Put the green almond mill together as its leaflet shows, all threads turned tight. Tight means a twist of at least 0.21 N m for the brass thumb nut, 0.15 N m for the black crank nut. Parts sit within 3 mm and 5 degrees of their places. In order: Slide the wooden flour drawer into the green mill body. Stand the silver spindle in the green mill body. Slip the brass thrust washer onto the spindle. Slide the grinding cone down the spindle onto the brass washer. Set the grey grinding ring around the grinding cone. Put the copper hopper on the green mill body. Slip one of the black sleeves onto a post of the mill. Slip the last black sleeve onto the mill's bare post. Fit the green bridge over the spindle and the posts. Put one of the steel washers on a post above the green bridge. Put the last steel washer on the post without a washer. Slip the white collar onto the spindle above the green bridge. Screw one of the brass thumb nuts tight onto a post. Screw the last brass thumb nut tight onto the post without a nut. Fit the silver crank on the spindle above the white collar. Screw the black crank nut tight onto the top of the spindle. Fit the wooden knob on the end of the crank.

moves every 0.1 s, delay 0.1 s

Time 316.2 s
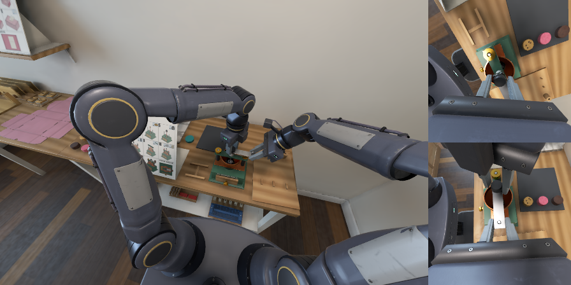C549 R538621334445582516527500596024e580536256 L519618340500600500561500579035e457536298

L500499499501460501493
L499499499501478500500
hold
L499500499500499500500
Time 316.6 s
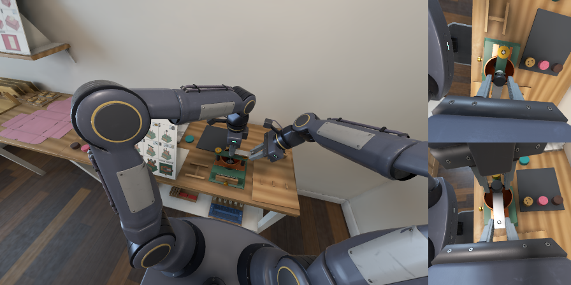C549 R538621334445582516527500596024e580536256 L519618340500600500518500598033e459535296

L499499499500500500493
hold
L500499499500501500493
hold
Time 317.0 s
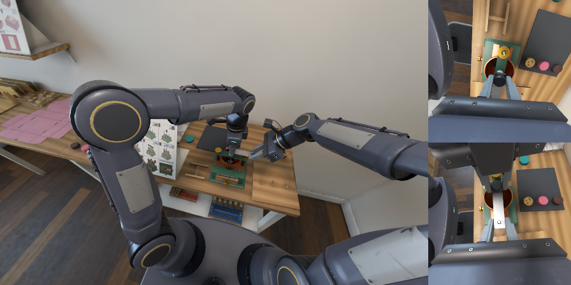C549 R538621334445582516527500596024e580536256 L519618340500600500518500598027e458535295

L500499499500500500500
hold
hold
L499499499500514500500
L499499499500529500500
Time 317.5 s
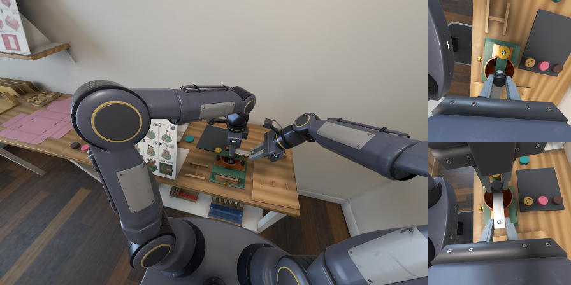C549 R538621334445582516527500596024e580536256 L519618340500600500518500598027e459535296

L499499499500543500500
L499499499499552500500
L499500500499557500500
L500500500500557500500
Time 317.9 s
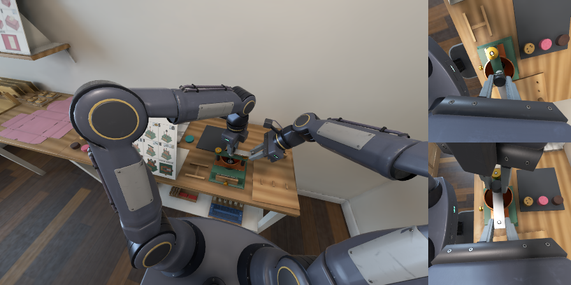C549 R538621334445582515527500596024e580536256 L519618340500600500568500574027e457536298

L500500499500556500500e492505511
L500500499500558500500
L499500499499557500500
L499500499499557500500
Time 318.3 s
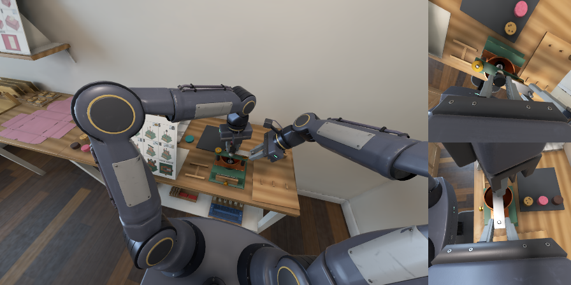C549 R538621334445582515527500596024e580536256 L519618340500600500600500500027e454538302

L499500499500556500500
L499500499500557500500
L499500499500557500500
L499500499500558500500
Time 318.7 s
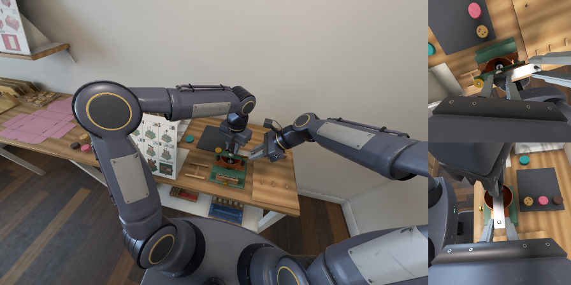C549 R538621334445582515527500596024e580536256 L519618340500600500569500427027e452539305

L499500499500557500500
L499500499499557500500
L499500499499557500500
L499500499500558500500
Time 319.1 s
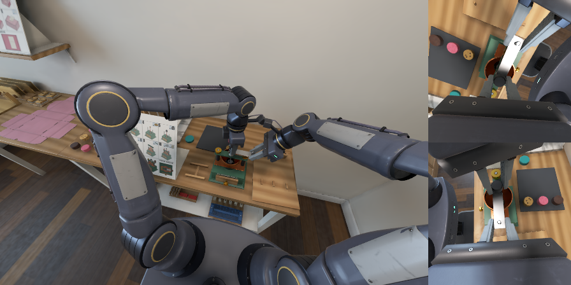C549 R538621334445582515527500596024e580536256 L519618340500600500493500400027e450542309

L499500499500558499500
L499500499500559499500e493510513
L500500498500558500500
L500500498500557500500
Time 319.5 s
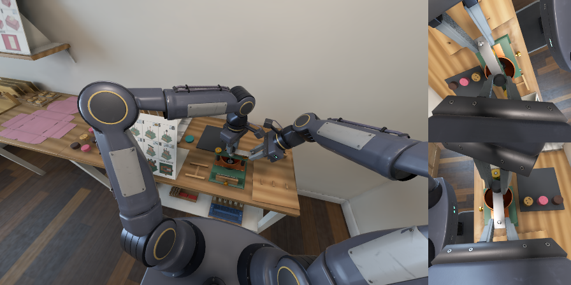C549 R538621334445582516527500596024e580536256 L519618340500600500422500438028e447545313

L500500498499549500500
L499500499499538500500
L499500499500522500500
L499500499500509500500
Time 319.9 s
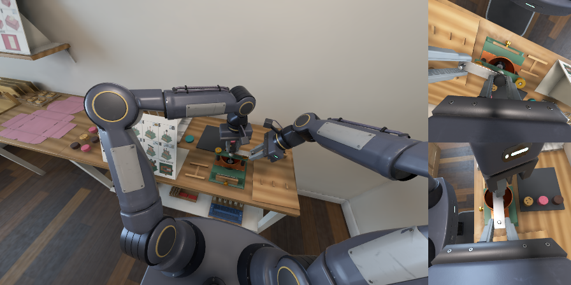C549 R538621334445582515527500596024e580536256 L519618340500600500400500501027e445548317

hold
hold
R500499499501500500516 L499500499500501500510
L499500499500501500509
